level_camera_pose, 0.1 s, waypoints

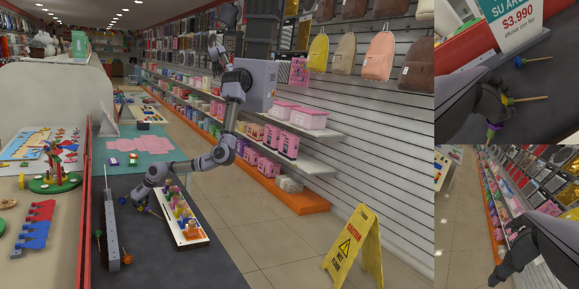R 4 136 2451, 14 98 16, 24 -19 95, 96, tips 15 -12 123, 26 105 124, 5 106 125, -16 106 122, -40 102 103. L -315 722 1276, 13 96 25, 93 -20 32, 10, tips 15 -28 124, 22 -63 125, 5 -44 74, -11 -40 66, -27 -38 59. Base. Camera 745, 2 28 96, 100 -8 0
R501534863514598516524481595096t500500500i500500500m500500500r500500500l500500500 L421680569513596525593480532010t500500500i500500500m500500500r500500500l500500500 B500500500

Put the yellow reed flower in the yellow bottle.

L421681569512597523593481532006t500496500i500503500m500500498r500500499
